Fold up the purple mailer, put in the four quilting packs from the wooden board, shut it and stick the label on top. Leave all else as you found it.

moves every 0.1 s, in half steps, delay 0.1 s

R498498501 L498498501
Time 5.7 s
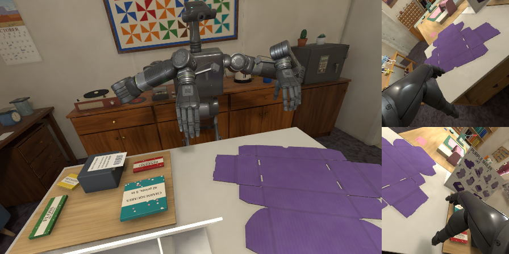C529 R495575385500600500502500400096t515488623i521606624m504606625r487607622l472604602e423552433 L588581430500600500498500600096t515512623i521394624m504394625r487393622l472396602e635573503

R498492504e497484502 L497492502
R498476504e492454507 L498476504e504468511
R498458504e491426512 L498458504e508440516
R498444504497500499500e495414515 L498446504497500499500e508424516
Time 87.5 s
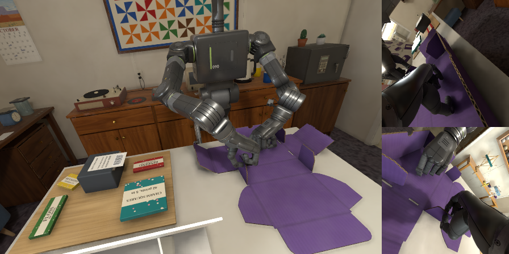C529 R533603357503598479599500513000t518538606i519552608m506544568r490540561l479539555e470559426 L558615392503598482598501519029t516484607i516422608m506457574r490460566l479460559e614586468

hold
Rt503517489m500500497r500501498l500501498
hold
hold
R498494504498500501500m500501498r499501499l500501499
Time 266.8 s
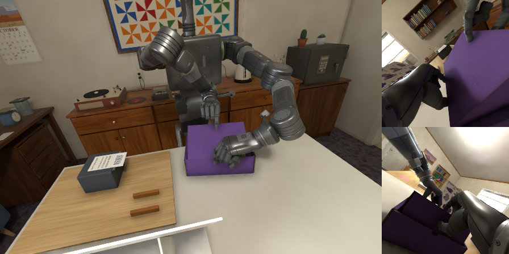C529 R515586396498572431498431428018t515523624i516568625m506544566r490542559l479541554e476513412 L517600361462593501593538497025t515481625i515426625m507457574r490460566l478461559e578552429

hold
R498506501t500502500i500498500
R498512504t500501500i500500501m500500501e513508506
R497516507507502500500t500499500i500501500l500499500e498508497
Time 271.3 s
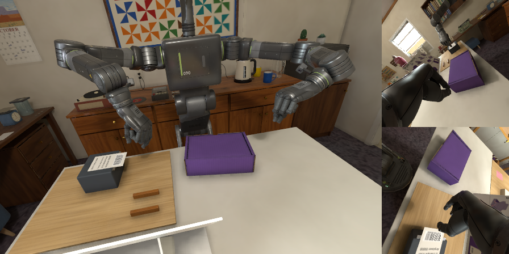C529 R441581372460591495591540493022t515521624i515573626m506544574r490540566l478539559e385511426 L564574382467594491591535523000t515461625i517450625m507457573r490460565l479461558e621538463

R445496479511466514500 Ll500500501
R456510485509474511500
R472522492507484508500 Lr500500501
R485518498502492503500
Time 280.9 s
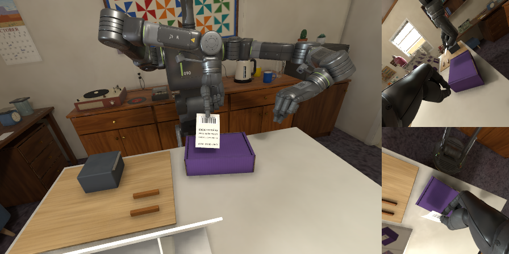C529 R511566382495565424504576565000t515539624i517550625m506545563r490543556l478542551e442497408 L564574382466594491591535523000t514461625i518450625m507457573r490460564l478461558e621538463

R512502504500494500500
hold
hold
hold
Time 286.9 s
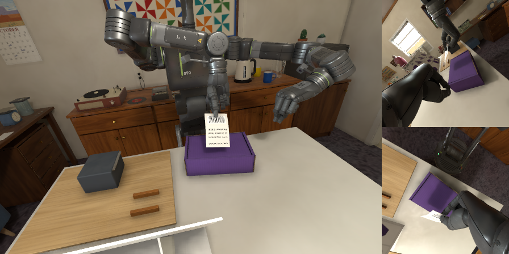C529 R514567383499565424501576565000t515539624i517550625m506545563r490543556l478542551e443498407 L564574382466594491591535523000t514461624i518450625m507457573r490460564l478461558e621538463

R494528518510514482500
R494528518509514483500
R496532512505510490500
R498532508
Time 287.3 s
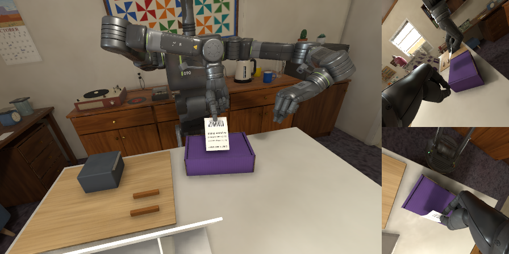C529 R513572386500569428514572568000t515539624i517550625m506545563r490543556l478542551e439502406 L564574382466594491591535523000t514461624i518450625m507457573r490460564l478461558e621538463

R498530513497500499500
R499528522493498500500e509502499
R498532527490500499500e514498501
R497536530490500499500
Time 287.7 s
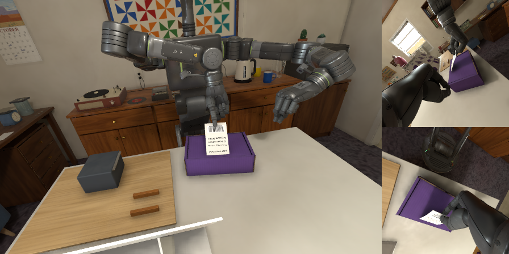C529 R513580389500568426517573567000t515539624i517550625m506545563r490543556l478542551e441504405 L564574382466594491591535523000t514461624i518450625m507457573r490460564l478461558e621538463

R497536525490500499500
R496532521490500499500
R497520511
hold
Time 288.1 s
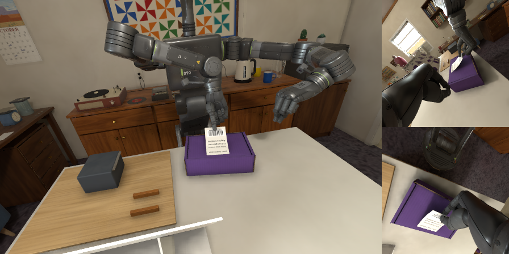C529 R513586393500562422517577561000t515539624i517550625m506545563r490543556l478542551e443506405 L564574382466594491591535523000t514461624i518450625m507457573r490460564l478461558e621538463

hold
hold
hold
hold
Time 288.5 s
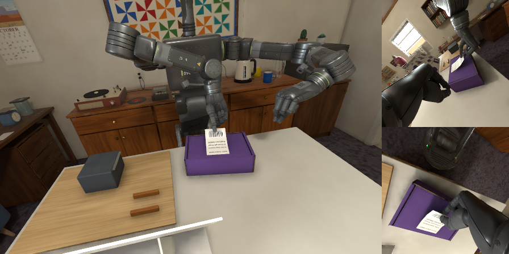C529 R513587393500562422517577561000t515539624i517550625m506545563r490543556l478542551e443506405 L564574382466594491591535523000t514461624i518450625m507457573r490460564l478461558e621538463

hold
hold
R497498502
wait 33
Lt501496499
hold
hold
Lt500496499
hold
Lt500497499
R498500501 L476500498501502502500
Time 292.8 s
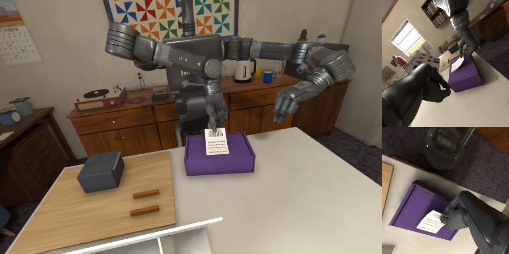C529 R513587393500562422517577561000t515539624i517550625m506545563r490543556l478542551e443506405 L564574382466594491591535523000t514461624i518450625m507457573r490460564l478461558e621538463

R498502501 L445504494500506504500
R498506501 L414508489500510507500
R497506499 L399510488498512508500e468518454
R497504499 L392512488497514511500e462516448
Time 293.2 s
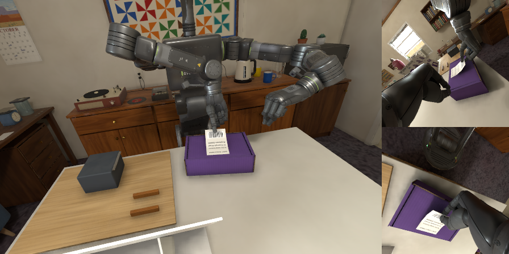C529 R513588393500562422517577561000t515539624i517550625m506545563r490543556l478542551e444506405 L550576380462592493590539518000t514461624i518450625m507457573r490460564l478461558e617541456

L391512486497514511500m500500499
L391512486497512511500
L393514485499512510500
L396522486499512510500
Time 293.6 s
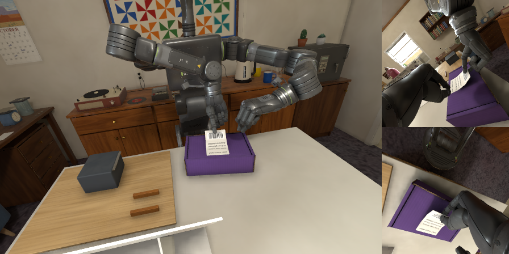C529 R513588393500562422517577561000t515539624i517550625m506545563r490543556l478542551e444507404 L531578377455589496589545510000t514461624i518450625m507457572r490460564l478461558e610544448

L400530486498512508500e436528452
L423542485497508507500e445528463
L459552487498504504500
L486550492
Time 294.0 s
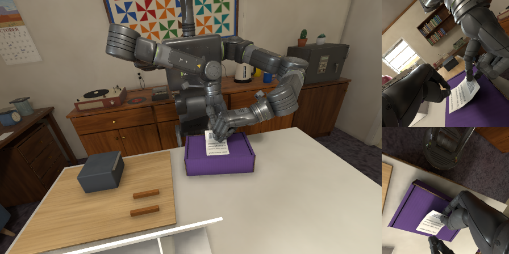C529 R513589393500562422517577561000t515539624i517550625m506545563r490543556l478542551e444507404 L513587374450587499587550503000t514461624i518450625m507457572r490460564l478461558e596552438

L498532497
L498518501
L499516503
L498518504t500495498i500501499
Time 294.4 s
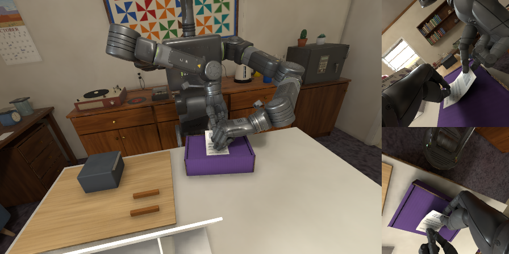C529 R513588393500562422517577561000t515539624i517550625m506545563r490543556l478542551e444507405 L513592373450586498586550503000t514460624i518449625m507457572r490460564l478461558e594555438

L498524504t501492497i501505497m500499498r500499498l501499498
L495524503t501492497i501507497m500500497r500500497
Li501507496m500500497l501499498
Lt501495498i501507497m500500497r499500497l500500498
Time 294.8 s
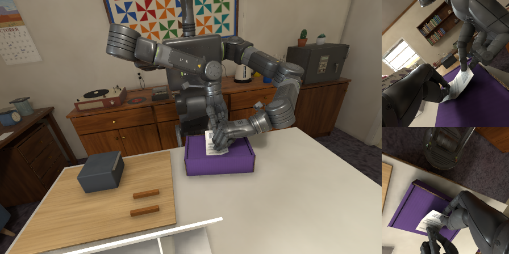C529 R513588393500562422517577561000t515539624i517550625m506545563r490543556l478542551e444507404 L513593373449586498586551503000t514455622i519447626m507457569r491460562l479460556e594556438

Lt501497498i501508496m500500497l500500498
Li501508497m500500497r500500497l500500498
Rt503508498i501494498 L495512503m500500497r500499497l500499498
Rt501502499i500498499 Ll500499498
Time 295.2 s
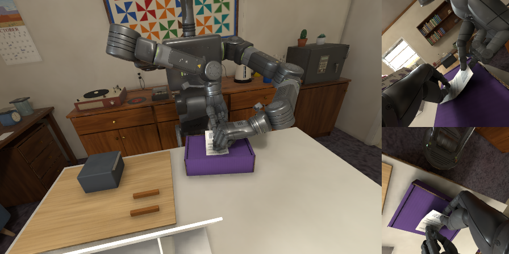C529 R513588393500562422517577561000t515539624i517550625m506545563r490543556l478542551e444507404 L513594373450586498586550503000t514453620i520446626m507456566r490460559l479460554e594556438

Rt500499500i500501500 Lt500501500m500499498r500499498l500499498
Rt500499500 Lt500499500i499509497r500499498l500499498
R497498502t500499500i499504501 Lt501498501i499510497m500499499r500499499
Rt500499500i499505501 Lt501500502i499509497m500500501l501500500
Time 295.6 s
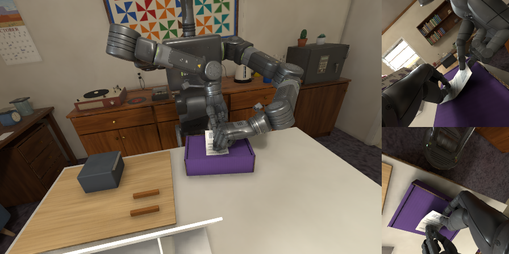C529 R513588393500562422517577561000t515536624i517549625m506545563r490543556l478542551e444507404 L513594373450586498586551503000t514452620i520446626m507455563r490458556l478458551e594556438

Rt501494499i499512500m500499502r500499502l500500501 Lt501499502m500500502r500500502l501501501
Rt501493500i498519501m500499506r500498504l501498503 Li498510496l501501502
Rt500496500i498517498r500499503l501498506 Lt502498500i499511496
Rt500500501r500499506l500499503 Lt502497500i500514495m500500499r500499499l500500499
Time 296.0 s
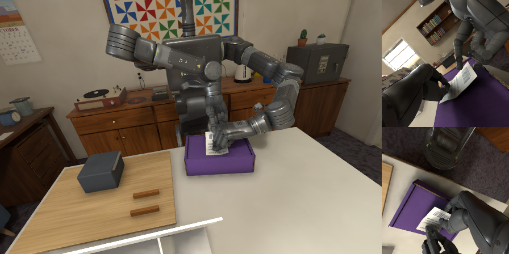C529 R513589392499562421517577561009t515530624i515565625m507544568r490541559l478540554e444507404 L512594373449586499586551503000t514451621i518444627m507455565r490458558l479459553e594556438

R500496507503500501500t500502500i499505498m500500502l500500502
R500496507512500500500i499502499m500500502r500500504l500500502 Li500515495m500500498l500499499
R500496504521498499500i499500500m500500502r500500502 Lr499499499
R500496500528498500500i500498501m500500502r500500502 Lt502498500
